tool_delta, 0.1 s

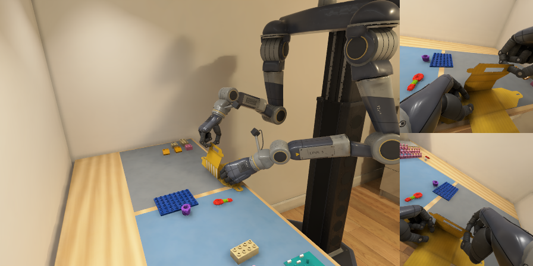R 29 386 911, 7 98 -16, -91 0 -41, 0, tips 18 40 104, 19 54 104, 6 45 62, -10 42 56, -22 41 51. L 81 468 835, -33 68 66, 89 0 45, 4, tips 16 -34 124, 15 -61 126, 6 -44 74, -10 -40 66, -22 -39 59. Base. Camera 1263, -2 33 94, 100 5 0

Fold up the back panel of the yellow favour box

R497484513501500500500t502518489i503485491m500500500r500500500l501499501 L494500503500498500502t492501500i499498500m500500500r500500499l500500500 B500500500
